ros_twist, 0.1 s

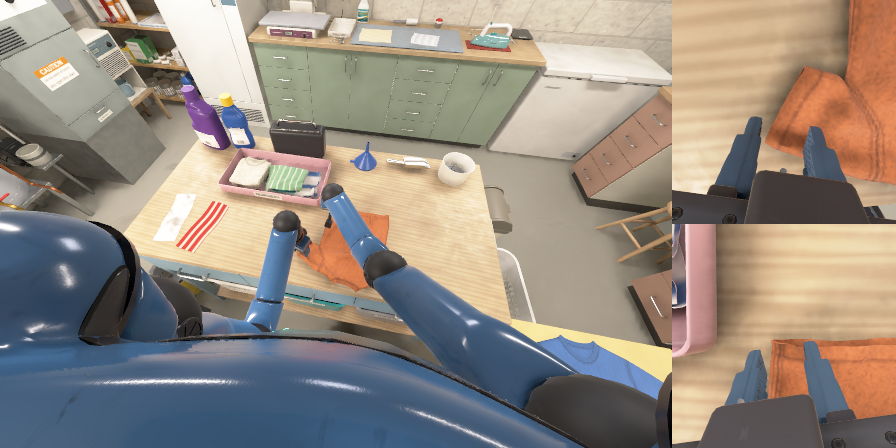R 645 140 33, 43 7 -90, 18 -98 0, 35. L 426 221 29, 9 -3 -100, -29 -96 0, 39. Base. Camera 98 15 803, 52 11 -85, 21 -98 0

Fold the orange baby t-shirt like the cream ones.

right_twist: {linear: {x: -0.002, y: 0.000, z: -0.036}, angular: {x: 0.00, y: 0.00, z: 0.00}}
right_gripper: {position: 0.035}
left_twist: {linear: {x: -0.002, y: 0.001, z: -0.036}, angular: {x: 0.00, y: 0.00, z: 0.00}}
left_gripper: {position: 0.039}
cmd_vel: {linear: {x: 0.000, y: 0.000}, angular: {z: 0.00}}
